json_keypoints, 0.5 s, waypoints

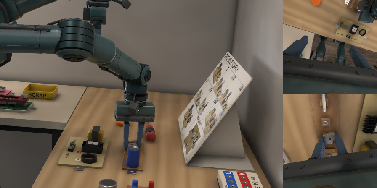R 524 -34 847, 0 0 -100, -100 -9 0, 27. L 403 105 1105, 0 0 -100, 0 -100 0, 110. Base. Camera 425 -1329 1346, 8 96 -26, 99 -7 7
{"right": {"points": [523.9, -34.4, 967.4, 547.0, -32.2, 847.4, 500.0, -36.6, 847.5]}, "left": {"points": [403.5, 105.0, 1224.6, 403.5, 40.0, 1104.6, 403.3, 170.0, 1104.6]}, "base": [0.0, 0.0, 0.000]}

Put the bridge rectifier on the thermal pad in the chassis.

{"right": {"points": [488.0, -42.5, 1000.1, 503.7, -32.1, 880.0, 470.4, -53.1, 880.3]}, "left": {"points": [403.3, 105.0, 1224.7, 403.3, 40.0, 1104.7, 403.1, 170.0, 1104.7]}, "base": [-0.1, -0.1, 0.000]}
